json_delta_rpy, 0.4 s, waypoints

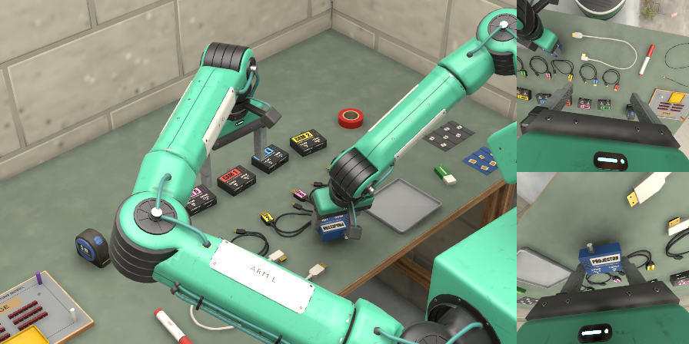R 580 -59 43, 39 -15 -91, 36 93 -1, 69. L 612 163 273, -1 0 -100, -4 100 0, 110. Camera -372 839 1209, 63 -47 -62, -61 -79 -2

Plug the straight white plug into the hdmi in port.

{"right": {"position": {"x": -2.5, "y": 0.6, "z": -0.2}, "rotation": {"roll": -0.1, "pitch": 0.1, "yaw": 11.1}, "grip": 0.54}, "left": {"position": {"x": -16.3, "y": -11.4, "z": -22.0}, "rotation": {"roll": -1.1, "pitch": 4.8, "yaw": 14.2}, "grip": 0.54}}
